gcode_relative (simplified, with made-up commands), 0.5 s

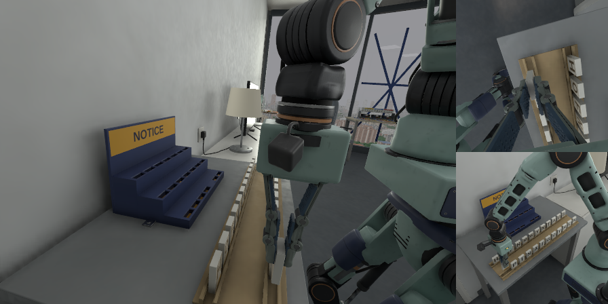R 356 283 99, 1 0 -100, 100 -1 1, 11. Base. Camera 392 544 312, 18 -94 -28, -98 -21 6

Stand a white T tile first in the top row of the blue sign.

G91 G1 X74.1 Y-34.9 Z58.1 A0.0 B0.0 C-0.2 S0.0
